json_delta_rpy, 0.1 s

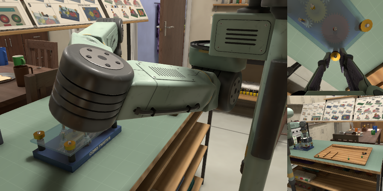R 516 34 81, 0 0 -100, 70 -72 0, 26. Base. Camera 127 559 384, 44 -82 -36, -88 -47 0

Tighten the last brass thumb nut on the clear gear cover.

{"arm": {"rotation": {"roll": 0.0, "pitch": 0.0, "yaw": -11.6}, "grip": 0.18}}
